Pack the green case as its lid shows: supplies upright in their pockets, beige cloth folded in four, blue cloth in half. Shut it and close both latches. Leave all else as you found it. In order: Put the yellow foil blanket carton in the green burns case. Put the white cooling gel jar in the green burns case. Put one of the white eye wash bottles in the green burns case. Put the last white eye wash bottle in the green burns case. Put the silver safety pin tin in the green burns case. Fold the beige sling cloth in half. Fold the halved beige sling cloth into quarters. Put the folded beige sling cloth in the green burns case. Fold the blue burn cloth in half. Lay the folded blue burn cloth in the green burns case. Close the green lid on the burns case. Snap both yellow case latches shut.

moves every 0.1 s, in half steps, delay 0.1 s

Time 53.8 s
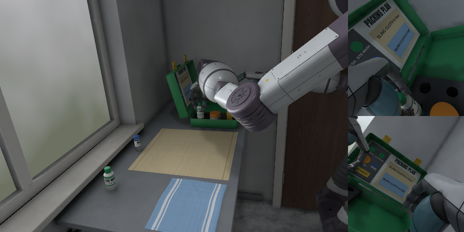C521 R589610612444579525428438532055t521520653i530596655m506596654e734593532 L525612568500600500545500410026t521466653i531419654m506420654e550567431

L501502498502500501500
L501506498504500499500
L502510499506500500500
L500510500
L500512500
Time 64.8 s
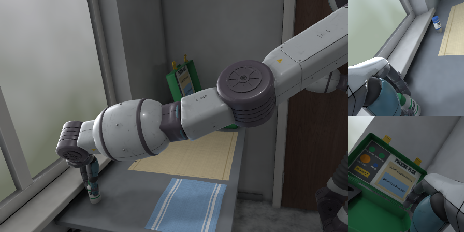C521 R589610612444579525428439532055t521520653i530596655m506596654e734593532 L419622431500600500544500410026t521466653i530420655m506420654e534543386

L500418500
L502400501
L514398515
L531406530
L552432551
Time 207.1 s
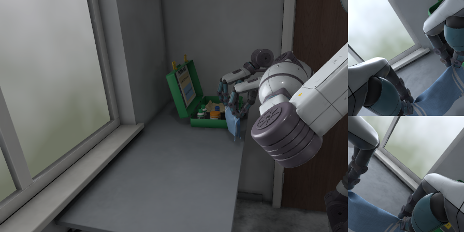C521 R553597533473596497404472492000t520548654i531562655m506560654e691606535 L557596495473596504595527484000t523454654i531437655m508440654e555567383

Re477518429
Re481512444
hold
hold
hold
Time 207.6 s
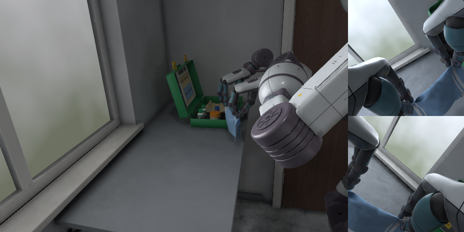C521 R553597533473596498404473492000t520548654i531562655m506560654e687609520 L557596495473596504595527484000t523454654i531437655m508440654e555568383

hold
hold
hold
hold
R516500517500506500500e525494520 L509500517500506500500
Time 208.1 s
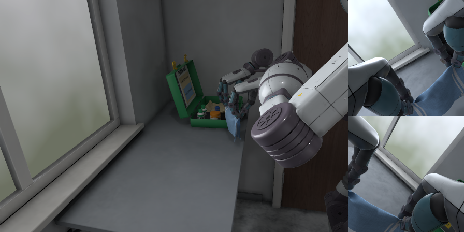C521 R553598533473596498404473492000t520548654i531562655m506560654e687609520 L557596495473596504595527484000t523454654i531437655m508440654e555568383

R533500537499514502500e552490536 L518500539499512502500
R551500559499520502500 L530500561501520502500
R565504571501524502500 L539502574501524502500e494504550
R569498577501528504500 L540498578503526503500e492498556
R571500577501530504500 L539498580503528503500e494496557
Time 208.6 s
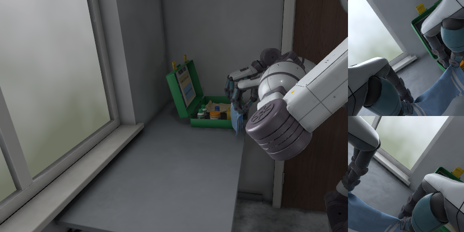C521 R565598547471596502405471508000t520548654i531562655m506560654e699608524 L563596509472596508591529470000t523454654i531437655m508440654e554568391

R569502579501530502500 L538502582503528503500e496498555
R568502580501528502500e567482499 L538502584503526503500e498496558
R564506586501526502500e575474522 L539504588502526501500e501498561
R561506589501524502500e563478514 L538504592502524501500e504498564
R556508592501522502500 L535508594504520501500e507498569
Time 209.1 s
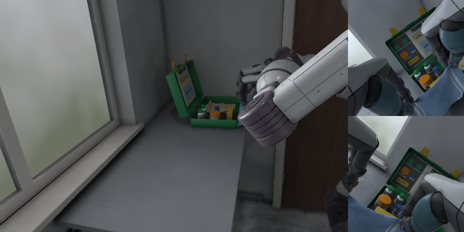C521 R583598569470595510411468531000t520548654i531562655m506560654e718603522 L574596532473595516581532450000t523454654i530437655m508440654e553567408

R552512592502520501500 L533512595504518501500e508500571
R548514593502518501500 L530514596502518501500e514500573
R543514596502516501500 L529514600502516501500e518500574
R540516597502512501500 L526514602504512501500e523498578
R538520599502510501500 L525518601502510501500e526498576
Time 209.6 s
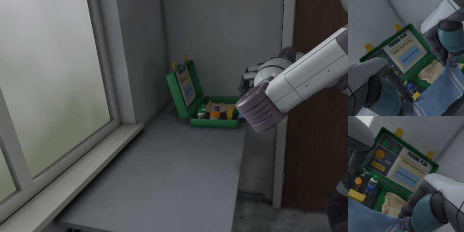C521 R596601594471594515417467545000t520548654i531562655m506560654e727600524 L583600558474594521572533438000t523454654i530437655m508440654e557567428

R528518596501510502500 L517518599502510501500e525496572
R513518589501510502500 L504520593504510501500e536510556
R484520570504508501500 L479522571e536524527
R457518548504504501500 L454520549504504501500e518514509
R441518531 L439520532
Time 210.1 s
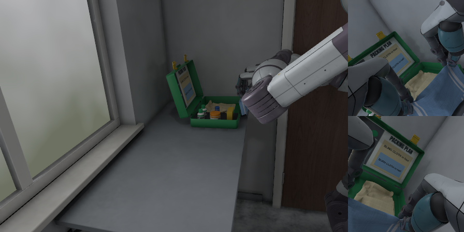C521 R600606616471594518421466551000t520548654i531562655m506560654e727597533 L585604581475594523567534434000t523454654i530437655m508440654e565569445

R438516526501500502500 L436518525504500501500
R441518524503500503500 L439520524504500501500e492492500
R447520524503502503500 L443522523504500501500e491490502
R448522522 L446520522505500504500e493492502
R448522522501500502500 L446522520e497494503
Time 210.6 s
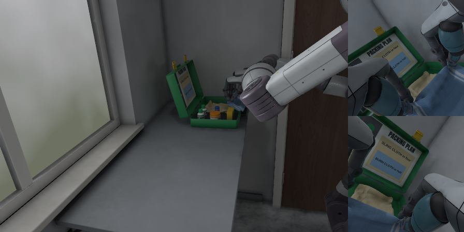C521 R585611624469593520422463550000t520548654i531562655m506560654e713600539 L569610589474593525566536434000t523454654i530437655m508440654e565567447

R448520520503500503500 L448524520e499496504
R453520519503500505500 L451522519504500501500e500496506
R458524517 L458524517503500503500e500498506
R462522516503500503500 L458524515503500503500e502498507
R464524515503500503500 L463524514503500503500
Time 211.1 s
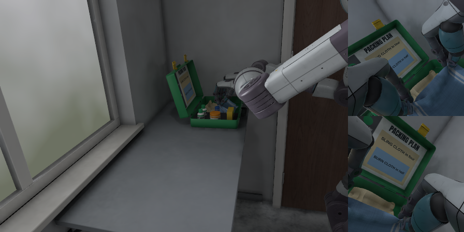C521 R570618630467592521423461550000t520548654i531562655m506560654e701602543 L555616595472592527565539435000t523454654i530437655m508440654e564566449

R466524515 L464522515503500503500
R469522514501502502500 L469524512503500503500
R473520513503502505500 L472520511
R484512506 L484512506
hold
